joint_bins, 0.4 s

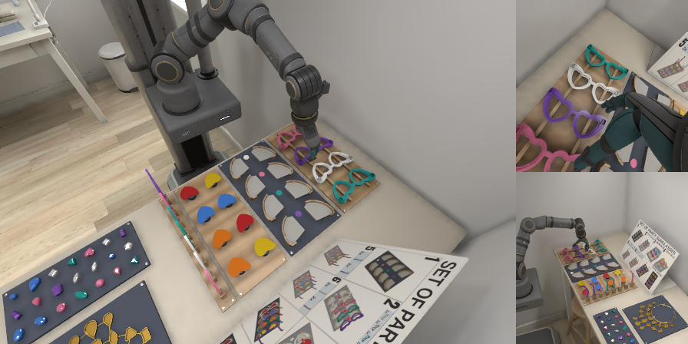R joints -63 49 -61 81 50 67 6, 490 233 904, -49 18 -85, 86 -6 -50, 81, tips 13 -10 103, 20 89 104, 5 90 105. Torso joints 495. Base. Camera 830 -128 1434, -50 29 -82, 52 85 -2

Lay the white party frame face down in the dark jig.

100 195 38 121 216 134 87 255 128 128 128 128 128 128 128 128 128 129 128 128 128
